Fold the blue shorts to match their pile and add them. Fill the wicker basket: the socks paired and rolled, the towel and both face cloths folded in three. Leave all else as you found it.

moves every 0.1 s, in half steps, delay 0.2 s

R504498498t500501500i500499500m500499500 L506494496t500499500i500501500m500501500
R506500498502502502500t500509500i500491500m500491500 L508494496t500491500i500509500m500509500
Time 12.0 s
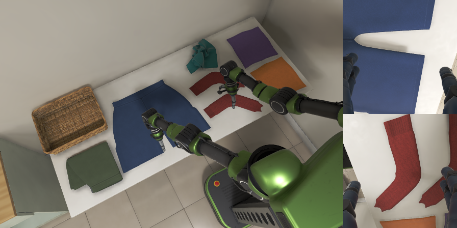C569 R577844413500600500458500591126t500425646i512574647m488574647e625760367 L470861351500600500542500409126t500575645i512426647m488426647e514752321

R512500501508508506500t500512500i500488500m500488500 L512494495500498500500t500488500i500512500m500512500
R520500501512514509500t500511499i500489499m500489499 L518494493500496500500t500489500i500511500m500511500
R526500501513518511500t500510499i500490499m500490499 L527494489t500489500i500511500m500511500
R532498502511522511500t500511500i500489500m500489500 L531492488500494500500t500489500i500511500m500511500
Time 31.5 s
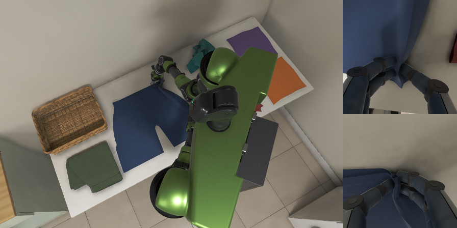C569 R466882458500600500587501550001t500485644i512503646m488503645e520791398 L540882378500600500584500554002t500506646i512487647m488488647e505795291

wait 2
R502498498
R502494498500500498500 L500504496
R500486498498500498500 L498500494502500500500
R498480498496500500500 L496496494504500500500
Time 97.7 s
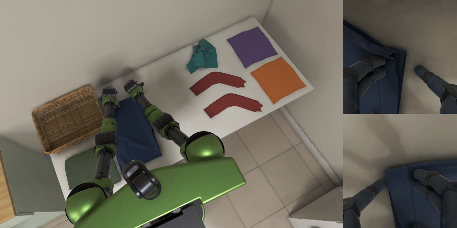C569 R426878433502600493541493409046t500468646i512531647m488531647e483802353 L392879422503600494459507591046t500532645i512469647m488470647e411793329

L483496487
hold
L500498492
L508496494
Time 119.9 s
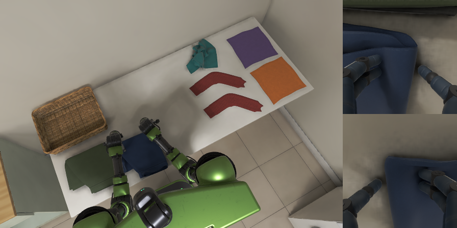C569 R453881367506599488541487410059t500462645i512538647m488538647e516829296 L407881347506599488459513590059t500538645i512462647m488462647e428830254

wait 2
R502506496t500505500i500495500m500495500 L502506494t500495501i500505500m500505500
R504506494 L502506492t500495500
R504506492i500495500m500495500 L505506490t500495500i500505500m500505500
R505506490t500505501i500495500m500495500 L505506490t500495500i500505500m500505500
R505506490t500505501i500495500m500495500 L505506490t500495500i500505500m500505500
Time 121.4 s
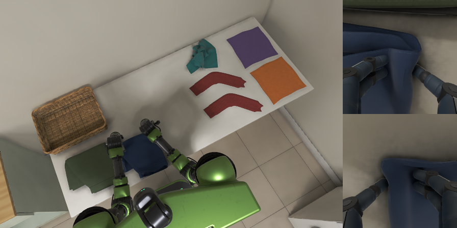C569 R453881365506599488541486410038t500474646i512529647m488528647e517830295 L408881345506599487459514590036t500526645i512473647m488473647e428830252

R504506492t500506499i500495500m500494499 L502506492t500495500i500506500m500505500
R504506492t500504499i500495500m500494499 L502506492t500495500i500506500m500505500
R504506492t500502499i500495500m500494500 L504506492t500494500i500507500m500505500
R504506492i500495500 L504506492t500499499i500507499m500506499
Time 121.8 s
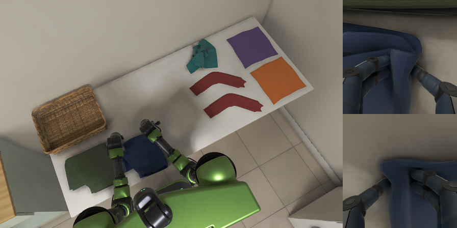C569 R454881365506599487541486410030t500478646i512526647m488525647e518830294 L408881344506599487459514590029t500523646i512477647m488476647e428831251

R504506492i500495500m500495500 L502506492i500502499m500506500
Ri500495500m500494500 Lm500506500
Rt500502500i500495500m500494500
Ri500495500m500494500 Lt500499500m500502499
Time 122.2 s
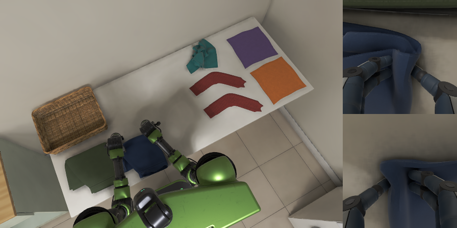C569 R454881364506599487541486410027t500477646i512522647m488521647e519830294 L409881343506599487459514590025t500522646i512480647m488480647e429831250

Ri500494500m500499500 Lt500487496i500510497m500510496
Rt500502499 Lt500476489i500519493m500519492
Rt500503499i500498499m500498499 L500506496t500469484i500524490m500525489
Rt500515495i500489496m500488496 Li500521491m500522490
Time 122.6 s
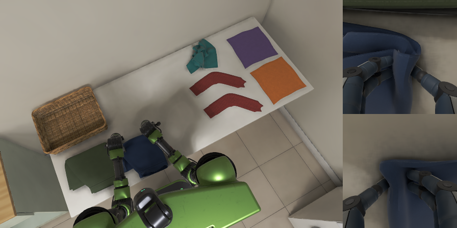C569 R454881363506599487541486410026t500476646i512520647m488519647e519830293 L409881343506599487459514590017t500517644i512483645m488483646e429831250

Rt500526489i500480492m500479492 Lt500478488i500519492m500521491
Rt500532483i500474489m500473489
Rt500524486
Rt500521488i500480491
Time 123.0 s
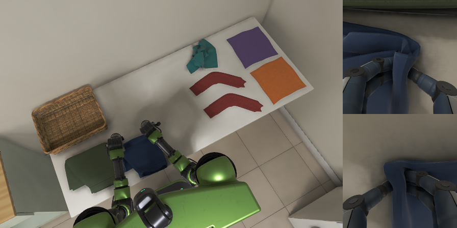C569 R454881363506599487541486410007t500489642i512513645m488512644e519830293 L409881343506599487459514590008t500512642i512488644m488487644e429831250

L500506498
hold
R502504500 L500504498
R504498496502500500500 L502498494
R506488492 L503488490502500502500
R509474486504500502500 L505474484504500502500
R511462481506500502500 L509462478506500502500t500478488
R514452473508500502500m500480491 L514450473508500502500
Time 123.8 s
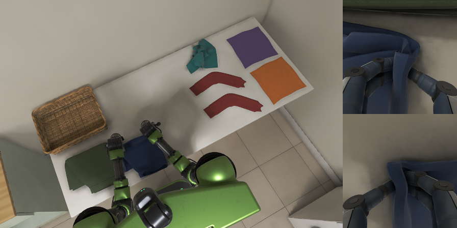C569 R454880363506599487541486410004t500490641i512511644m488511644e519830293 L409880342506599487459514590007t500512642i512488644m488488644e429831249

R516446467508500502500 L516446467508500504500i500518492m500520491
R518446461508500504500t500521488 L516446463508500504500
R520448459510500505500 L518450459508500504500
R520452457510500505500i500481491 L519452455508500504500
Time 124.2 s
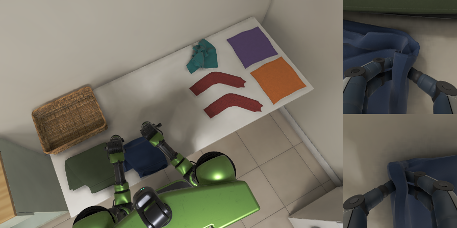C569 R456873359504600491541490409004t500490641i512510644m488511645e523831289 L411873339504600492459509591007t500512642i512488644m488488644e430832243

R521452455510500505500 L521452455510500505500
R521452455510500505500 L521452453510500505500
R521454455510500505500 L521454453510500503500
R523456453510500505500 L521456453510500505500
